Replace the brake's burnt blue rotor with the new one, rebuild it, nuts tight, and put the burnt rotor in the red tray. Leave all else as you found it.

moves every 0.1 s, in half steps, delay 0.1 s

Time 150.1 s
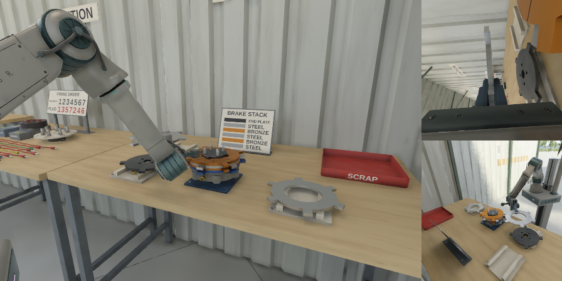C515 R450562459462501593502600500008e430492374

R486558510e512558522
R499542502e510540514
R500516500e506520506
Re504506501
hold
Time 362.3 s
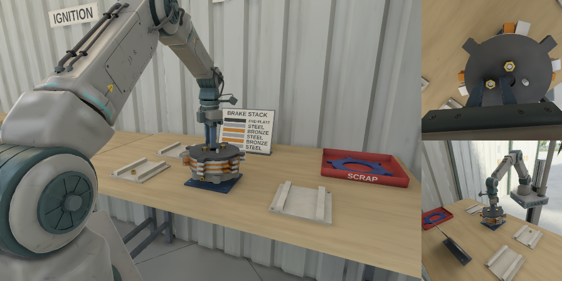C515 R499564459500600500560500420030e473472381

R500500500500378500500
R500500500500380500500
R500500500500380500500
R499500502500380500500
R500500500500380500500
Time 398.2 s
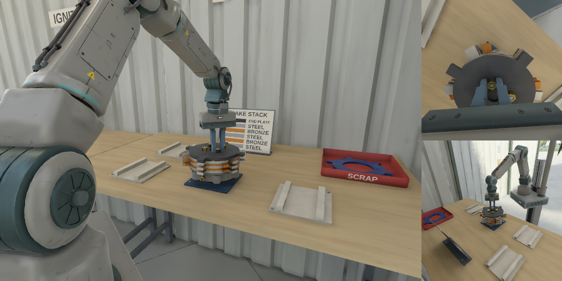C515 R504565443500600500404500473017e461465378

hold
R502498497497554501500
R502500497497598501500
R501500498500582500500
R503500499501546498500
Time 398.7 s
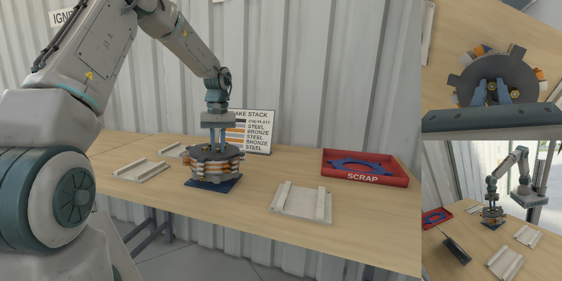C515 R504565443500600500401500515019e458466380

R503500499500520500500
hold
hold
R504500501501502498512
hold
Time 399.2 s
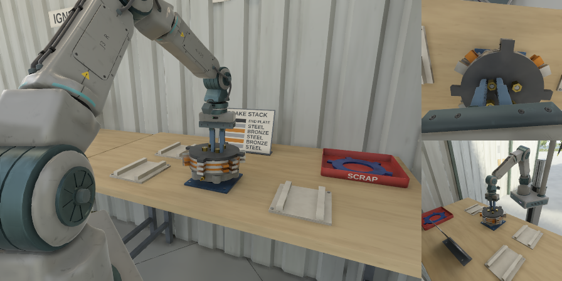C515 R504565442499600500404499528018e457466380

hold
hold
R498494499
R498472499
R497446498
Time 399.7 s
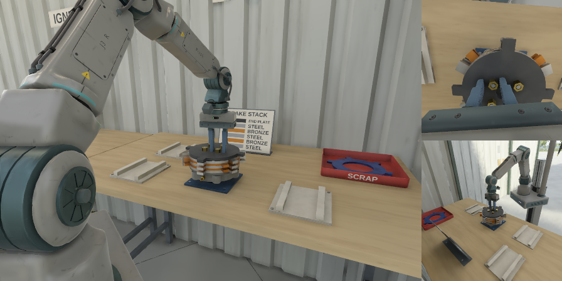C515 R505564442500600500404500528030e457465379

R480420487
R458410472
R433424453
R413450439497500501540
R402464434497500501540
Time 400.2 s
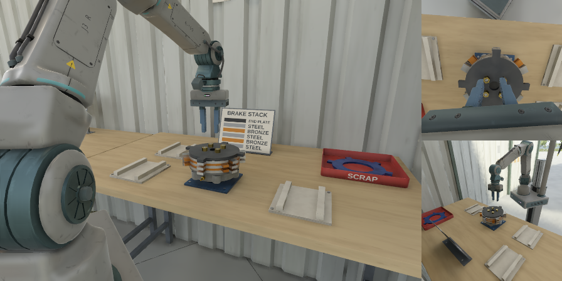C515 R496546437500600501404500528030e451455368

R403470433500500500535
R418478443
R436484455e472478445
R450486467e461488464
R467490480e473496479
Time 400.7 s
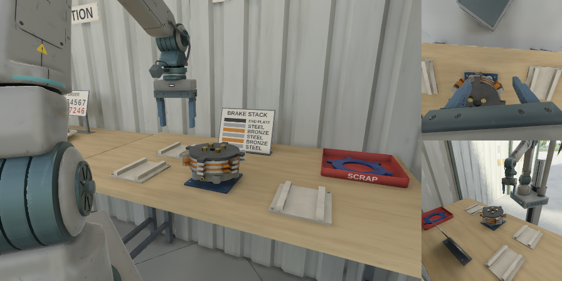C515 R473538420500600501404500528080e440444344

R488496492
hold
hold
hold
hold
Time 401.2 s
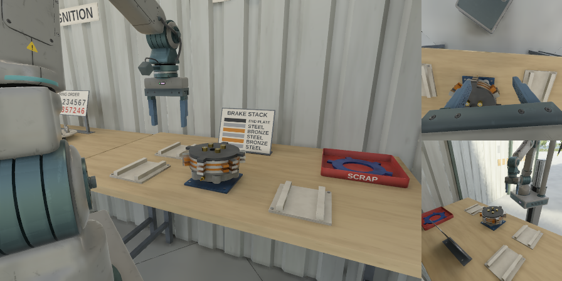C515 R470537418500600500404500528080e439444343

hold
hold
hold
hold
hold
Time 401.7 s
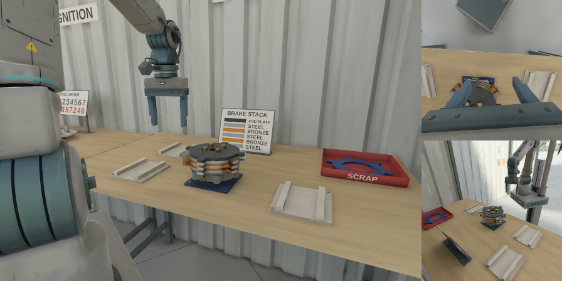C515 R470537418500600500404500528080e439444343

hold
hold
hold
hold
hold
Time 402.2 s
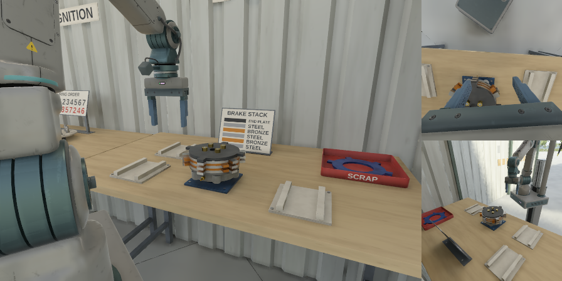C515 R470537418500600500404500528080e439444343

done
